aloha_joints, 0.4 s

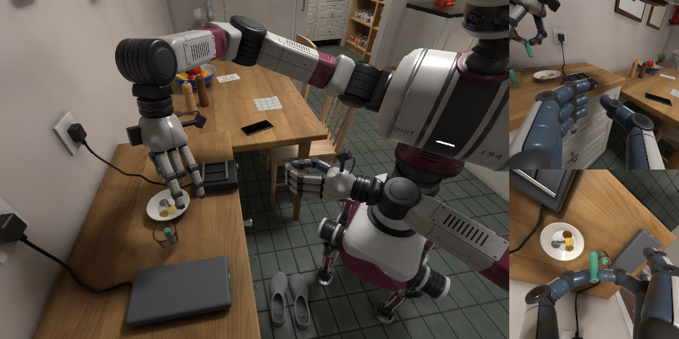R joints 148 56 55 75 -67 -83 -68, 658 -448 144, 21 9 -97, 15 98 13, 8, tips 0 -14 129, 23 78 144, 0 11 130, -23 79 145. L joints 91 10 88 114 1 20 -17, 429 -276 90, 9 -99 -7, -100 -9 0, 15, tips 0 18 145, 23 -15 146, 0 -15 146, -23 -16 147. Torso joints 122. Camera 840 -78 502, -58 -46 -67, -58 81 -4
[1.594, 0.171, 1.534, 1.988, 0.016, 0.356, -0.298, 0.12, 0.000, 0.018, 0.145, 0.023, -0.015, 0.146, 0.000, -0.015, 0.146, -0.023, -0.016, 0.147, 2.587, 0.983, 0.965, 1.306, -1.169, -1.456, -1.183, 0.06, 0.000, -0.014, 0.129, 0.023, 0.078, 0.144, 0.000, 0.011, 0.130, -0.023, 0.079, 0.145, 0.122]

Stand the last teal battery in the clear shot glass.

[1.594, 0.172, 1.533, 1.986, 0.016, 0.350, -0.297, 0.12, 0.000, 0.018, 0.145, 0.023, -0.016, 0.146, 0.000, -0.016, 0.146, -0.023, -0.015, 0.146, 2.541, 1.037, 0.976, 1.432, -1.320, -1.116, -1.346, 0.00, 0.000, -0.006, 0.125, 0.023, 0.078, 0.145, 0.000, 0.000, 0.123, -0.023, 0.078, 0.145, 0.122]
